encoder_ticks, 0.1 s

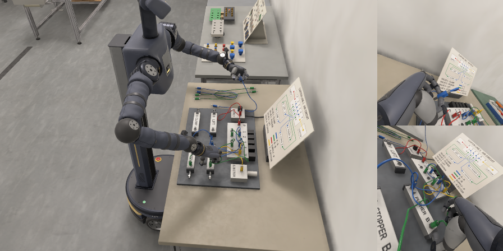R joints 47 87 -90 119 49 -14 18, 384 -329 80, 6 4 -100, 82 57 7, 35, tips 16 13 113, 15 83 116, 6 43 75, -10 40 66, -22 39 60. L joints -6 53 -12 104 126 -29 1, 487 220 198, 9 -97 -24, -100 -9 1, 2, tips 18 -34 106, 19 -57 108, 7 -45 62, -10 -43 56, -22 -42 51. Torso joints 780. Base. Camera 508 -1379 1250, -16 73 -66, 98 17 -4
2579,3041,1026,3401,2610,1889,2253,35,16,13,113,15,83,116,6,43,75,-10,40,66,-22,39,60,1983,2648,1916,3236,3477,1722,2065,2,18,-34,106,19,-57,108,7,-45,62,-10,-43,56,-22,-42,51,780,0,0,2048

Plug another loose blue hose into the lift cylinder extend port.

2592,3059,1033,3419,2660,1876,2212,45,15,5,123,15,87,123,6,43,74,-10,40,66,-21,39,60,1983,2647,1916,3236,3477,1722,2064,0,18,-41,102,20,-49,103,7,-45,62,-10,-43,56,-22,-42,51,780,0,0,2048
